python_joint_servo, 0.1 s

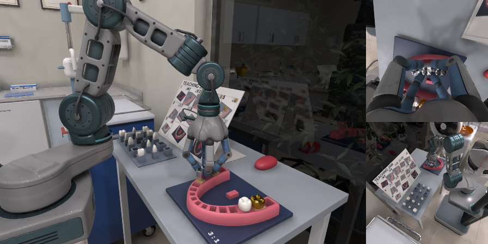R joints -33 65 10 119 0 50 -3, 477 -82 71, 0 0 -100, 88 -48 0, 28, tips 0 -24 156, 25 0 157, 0 23 156, -21 0 157. Torso joints 591. Base. Camera 142 -542 383, 46 83 -30, 87 -49 0
arm.servo_j([-0.580, 1.134, 0.183, 2.079, 0.003, 0.878, -0.060])
arm.gripper.move(0.028)
arm.move_thumb(0.000, -0.024, 0.156)
arm.move_index(0.025, 0.000, 0.157)
arm.move_middle(0.000, 0.023, 0.156)
arm.move_ring(-0.021, 0.000, 0.157)
torso.move(0.591)
base.move(0.000, 0.000, 0.000)

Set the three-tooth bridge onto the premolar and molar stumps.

arm.servo_j([-0.580, 1.134, 0.193, 2.086, 0.003, 0.860, -0.059])
arm.gripper.move(0.013)
arm.move_thumb(0.000, -0.009, 0.149)
arm.move_index(-0.001, -0.007, 0.142)
arm.move_middle(0.002, 0.018, 0.154)
arm.move_ring(0.003, -0.007, 0.144)
